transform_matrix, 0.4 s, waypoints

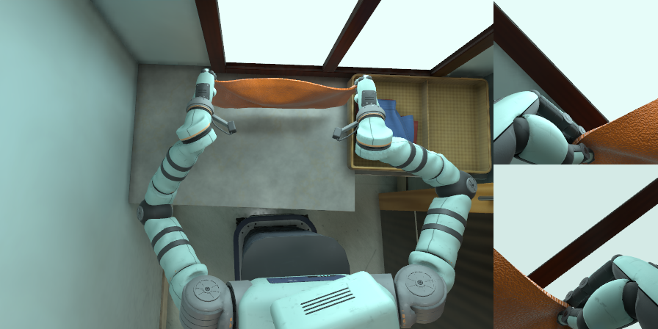R 582 -175 1067, 49 -12 -87, 87 -4 49, 0, tips 13 32 104, 18 41 105, 4 38 105. L 614 211 1068, 47 -10 -88, -88 2 -47, 0, tips 12 -31 105, 18 -42 106, 4 -40 106. Base. Camera 280 139 1989, 11 -1 -99, -5 -100 0
right matrix: 0.094 0.869 0.486 0.582 0.992 -0.039 -0.123 -0.175 -0.088 0.493 -0.865 1.067; gripper: 0.000; thumb: 0.013 0.032 0.104; index: 0.018 0.041 0.105; middle: 0.004 0.038 0.105
left matrix: -0.063 -0.882 0.466 0.614 -0.995 0.019 -0.098 0.211 0.078 -0.470 -0.879 1.068; gripper: 0.000; thumb: 0.012 -0.031 0.105; index: 0.018 -0.042 0.106; middle: 0.004 -0.040 0.106
base: 0.000 0.000 0.000

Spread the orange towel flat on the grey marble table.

right matrix: 0.098 0.868 0.487 0.583 0.991 -0.040 -0.127 -0.176 -0.090 0.495 -0.864 1.067; thumb: 0.017 0.066 0.085; index: 0.015 0.018 0.091; middle: 0.005 0.026 0.098
left matrix: -0.063 -0.882 0.467 0.614 -0.995 0.019 -0.098 0.211 0.078 -0.470 -0.879 1.068; thumb: 0.018 -0.069 0.084; index: 0.015 -0.018 0.092; middle: 0.005 -0.027 0.098
